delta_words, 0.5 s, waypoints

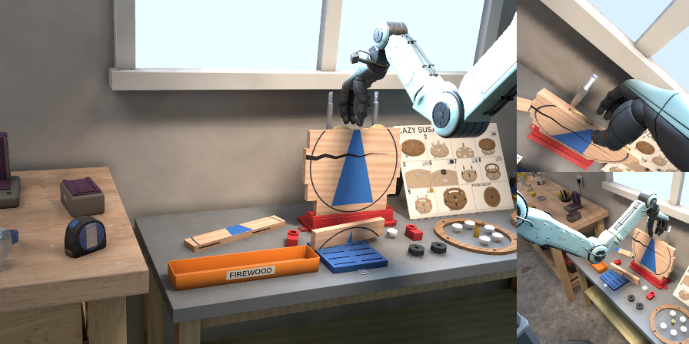R 294 321 1548, 4 99 -9, -35 10 93, 34, tips 20 29 149, 31 82 150, 8 82 150, -13 49 79. Base. Camera 638, 2 31 95, 100 -6 0

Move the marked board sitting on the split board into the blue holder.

R right 1 down 41 near 5 tipaway 0 open 1t500500500i500499500m500500500r500500499 B500500500
